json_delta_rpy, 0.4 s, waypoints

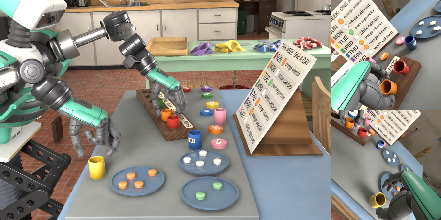R 395 -354 77, 0 1 -100, 98 18 0, 47, tips 15 16 124, 23 77 126, 6 77 126, -10 41 66, -21 39 59. L 548 -65 58, -1 -2 -100, -99 17 1, 35, tips 15 -20 124, 24 -70 126, 6 -70 125, -10 -43 56, -22 -42 51. Base. Camera 592 -1100 434, -5 94 -33, 100 4 -3

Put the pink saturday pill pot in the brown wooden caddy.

{"right": {"position": {"x": 0.0, "y": -0.2, "z": -1.9}, "rotation": {"roll": -0.1, "pitch": 0.0, "yaw": -0.1}, "thumb": {"thumb_x": 0.3, "thumb_y": -0.5, "thumb_z": 0.0}, "index": {"index_x": 0.0, "index_y": -0.1, "index_z": 0.0}, "ring": {"ring_x": 0.0, "ring_y": 0.1, "ring_z": 0.0}, "little": {"little_x": 0.3, "little_y": -0.1, "little_z": 0.0}}, "left": {"position": {"x": 44.1, "y": 7.6, "z": 41.9}, "rotation": {"roll": 0.5, "pitch": -0.2, "yaw": 0.0}, "grip": 0.48, "thumb": {"thumb_x": 0.0, "thumb_y": 4.1, "thumb_z": 0.0}, "index": {"index_x": 0.0, "index_y": -6.7, "index_z": 0.0}, "middle": {"middle_x": 0.0, "middle_y": -6.7, "middle_z": 0.0}, "ring": {"ring_x": 0.1, "ring_y": 3.1, "ring_z": 5.8}, "little": {"little_x": 0.8, "little_y": 3.1, "little_z": 6.3}}, "base": {"forward": 0.1, "left": 0.0, "turn_left": 0.0}}
